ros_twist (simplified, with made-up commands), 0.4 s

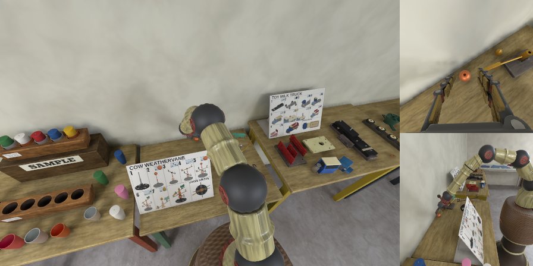R 811 -75 845, 44 -36 -83, -62 -78 1, 60. Base. Camera 57 166 1740, 63 -23 -74, -33 -94 0

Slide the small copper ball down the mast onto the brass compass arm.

twist: {linear: {x: 0.015, y: -0.001, z: -0.052}, angular: {x: 0.00, y: 0.00, z: 0.00}}
gripper: {position: 0.060}
cmd_vel: {linear: {x: 0.000, y: 0.000}, angular: {z: 0.000}}
